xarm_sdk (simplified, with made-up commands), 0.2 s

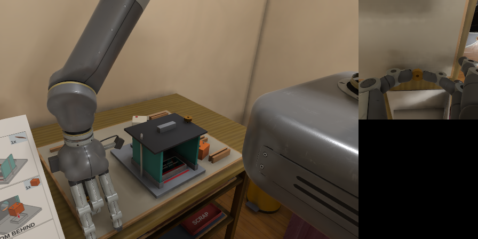R 491 239 33, -4 0 -100, -100 -1 4, 19, tips 0 -24 157, 30 97 175, 0 18 159, -30 100 174. Base. Camera 19 363 504, 69 -57 -45, -61 -79 7
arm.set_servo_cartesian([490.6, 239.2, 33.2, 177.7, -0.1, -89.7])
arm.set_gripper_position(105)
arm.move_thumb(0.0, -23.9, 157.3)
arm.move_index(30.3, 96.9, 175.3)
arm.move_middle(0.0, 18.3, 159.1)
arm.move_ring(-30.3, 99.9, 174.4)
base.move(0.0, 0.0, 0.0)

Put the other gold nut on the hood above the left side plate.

arm.set_servo_cartesian([490.7, 235.3, 81.0, 177.6, -0.1, -89.7])
arm.set_gripper_position(23)
arm.move_thumb(0.0, -19.6, 155.5)
arm.move_index(30.3, 94.1, 176.3)
arm.move_middle(0.0, 11.5, 156.3)
arm.move_ring(-30.3, 98.8, 175.0)
base.move(-0.2, 0.0, 0.0)
